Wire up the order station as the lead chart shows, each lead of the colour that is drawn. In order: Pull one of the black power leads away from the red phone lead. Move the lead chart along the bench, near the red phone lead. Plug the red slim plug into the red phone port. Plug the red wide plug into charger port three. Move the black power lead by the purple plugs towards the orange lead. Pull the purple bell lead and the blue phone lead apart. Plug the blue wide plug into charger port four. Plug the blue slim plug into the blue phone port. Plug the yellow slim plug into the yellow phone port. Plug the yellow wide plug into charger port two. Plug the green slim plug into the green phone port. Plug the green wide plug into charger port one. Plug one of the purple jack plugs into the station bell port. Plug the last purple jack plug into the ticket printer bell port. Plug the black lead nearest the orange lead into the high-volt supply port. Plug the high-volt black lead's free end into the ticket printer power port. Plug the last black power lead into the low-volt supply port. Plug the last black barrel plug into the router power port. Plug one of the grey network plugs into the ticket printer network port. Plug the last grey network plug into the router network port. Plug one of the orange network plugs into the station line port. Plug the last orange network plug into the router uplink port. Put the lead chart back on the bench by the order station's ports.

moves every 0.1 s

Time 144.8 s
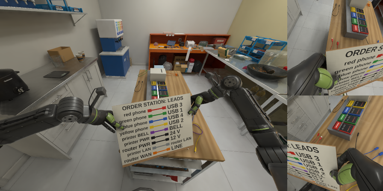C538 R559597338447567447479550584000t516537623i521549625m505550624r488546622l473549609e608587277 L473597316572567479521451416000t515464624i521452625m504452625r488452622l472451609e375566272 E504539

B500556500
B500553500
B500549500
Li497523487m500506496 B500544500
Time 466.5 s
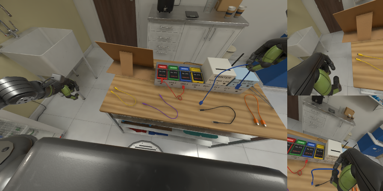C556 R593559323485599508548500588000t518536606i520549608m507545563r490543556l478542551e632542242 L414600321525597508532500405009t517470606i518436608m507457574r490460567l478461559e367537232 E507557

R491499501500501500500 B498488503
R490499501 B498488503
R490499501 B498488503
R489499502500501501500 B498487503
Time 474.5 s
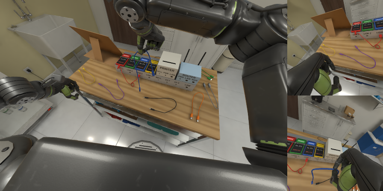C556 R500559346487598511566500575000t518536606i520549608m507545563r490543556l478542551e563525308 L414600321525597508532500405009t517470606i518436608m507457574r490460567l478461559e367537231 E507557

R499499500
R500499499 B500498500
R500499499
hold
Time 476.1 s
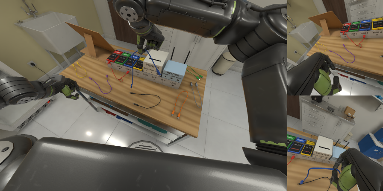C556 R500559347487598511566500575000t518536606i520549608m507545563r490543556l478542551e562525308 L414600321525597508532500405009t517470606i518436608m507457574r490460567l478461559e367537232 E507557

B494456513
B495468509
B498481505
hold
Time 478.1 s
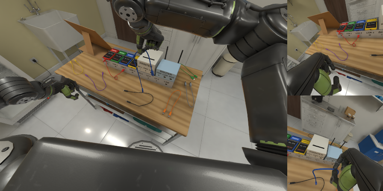C556 R500559347487598511566500575000t518536606i520549608m507545563r490543556l478542551e563525308 L414600321525597508532499405009t517470606i518436608m507457574r490460567l478461559e368537231 E507557

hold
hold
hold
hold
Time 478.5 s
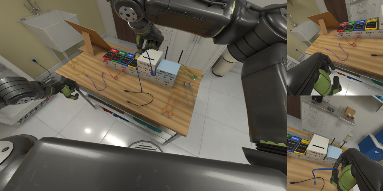C556 R500559346487598511566500575000t518536606i520549608m507545563r490543556l478542551e563525308 L414600321525597508532499405009t517470606i518436608m507457574r490460567l478461559e368537231 E507557

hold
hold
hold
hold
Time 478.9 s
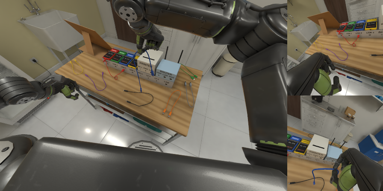C556 R500559347487598511566500575000t518536606i520549608m507545563r490543556l478542551e563525308 L414600321525597508532499405009t517470606i518436608m507457574r490460567l478461559e368537231 E507557

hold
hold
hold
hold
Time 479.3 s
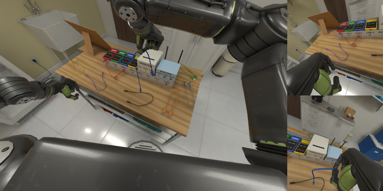C556 R500559347487598511566500575000t518536606i520549608m507545563r490543556l478542551e563525308 L414600321525597508532499405009t517470606i518436608m507457574r490460567l478461559e368537231 E507557

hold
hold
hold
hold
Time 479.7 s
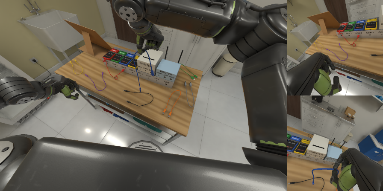C556 R500559347487598511566500575000t518536606i520549608m507545563r490543556l478542551e563525308 L414600321525597508532499405009t517470606i518436608m507457574r490460567l478461559e368537231 E507557

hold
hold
R501497501498495500500e502494498 L505501501501504503500t500502501i500498500
R500496503496490500500e505487495 L508505503502509506500t500505501i499495500
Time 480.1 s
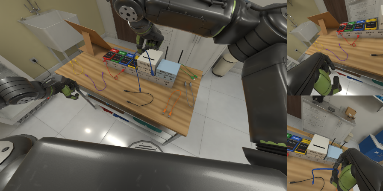C556 R500559347487599510564501577000t518536606i520549608m507545563r490543556l478542551e564524308 L415600321524597508530500405010t517471606i518435608m507457574r490460567l478461559e367537232 E507557

R499494505494485500500e507483493 L512508506502514510500
R498493507493481501500e507489495 L514510508503518512500t500503500
R498492508493478501500t501507497e507498498 L517512509504520514500
R498493508493477501500t500505497e506504500 L519513508504521515500
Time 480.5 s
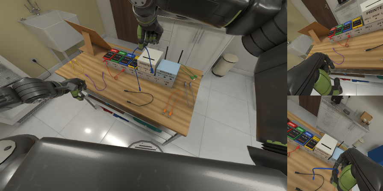C556 R498556350486599496541510591000t518536606i520549608m507545563r490543556l478542551e567519305 L420605325508599508505508400016t517475607i517431608m507457574r490460567l478461559e366541241 E507557

R497493508494476502500 L521513508505522515500
R496492508495475502500 L522512508506522514500
R497491508497474502500 L523512507507522514500
R497491508498474503500 L524511507507521513500
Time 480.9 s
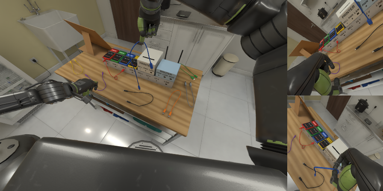C556 R496553353488598482504518598000t517536606i520549608m507545563r490543556l478542551e568522306 L428611329490598517469513406016t517475607i517431608m507457574r490460567l478461559e366547253 E507557

R497492508499475504500 L527510507508521513500
R497492508501475504500 L529509507509522513500
R497492507503475504500 L531509505509522513500
R497491507504475505500t500506498e499506502 L532507504510521512500
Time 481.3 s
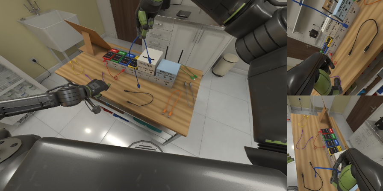C556 R495550357491597478467517593000t517536606i520549608m507545563r490543556l478542551e568526307 L440616333479592534438514423016t517475607i517431608m507457574r490460567l478461559e369555264 E507557

R497492507505476505500t501507497i502493495 L534506503512521511500
R497492507506477505500t501509496i502492494 L536505502513521511500
R497492506506479506500t501510496i502491494 L538503500513520511500
R498493505506482505500t501510495i502490493 L539501499514520510500e515518524
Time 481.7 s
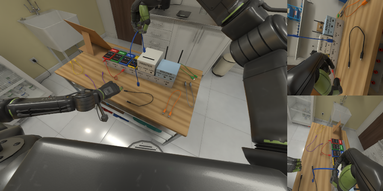C556 R493547361490598482436507576000t518536606i519549607m507545563r490543556l478542551e567529308 L455618335478579557415513448016t517475607i517431608m507457574r490460567l478461559e374564275 E507557

R499495503506486504500t501511494i502489492 L541499498516519509500
R500496501504491503500t501509495i502490493 L542496496517519509500
R501497500502496502500t500506498i501493496 L543494493517518508500
Rt500505498i501494497 L543492494517517507500
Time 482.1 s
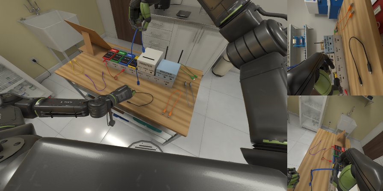C556 R492546362488598487425500566000t518536606i520549607m507545563r490543556l478542551e567531308 L474616335487560579403510477016t517475607i517431608m507457574r490460567l478461559e382573284 E507557

L536492500515514506500
Ri501494496 L527494507512510504500
L515496513507505502500
L504498514e503495507
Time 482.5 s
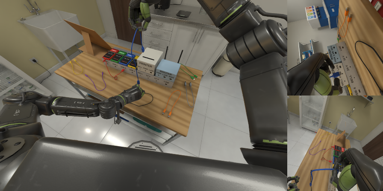C556 R492546362488598487425500566000t518536606i520549608m507545563r490543556l478542551e567531309 L485613338496544590400505493016t517475607i517431608m507457574r490460567l478461559e388578290 E507557

L500498508
hold
L501499499
hold
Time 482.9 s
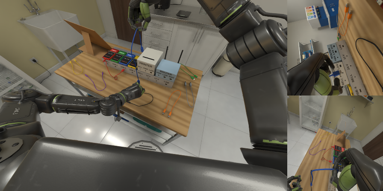C556 R492546362488598487425500566000t518536606i521549608m507545563r490543556l478542551e567531308 L485613341497544590400505494016t517475607i517431608m507457574r490460567l478461559e388577291 E507557

hold
hold
R502499499
R503499498 L502499498
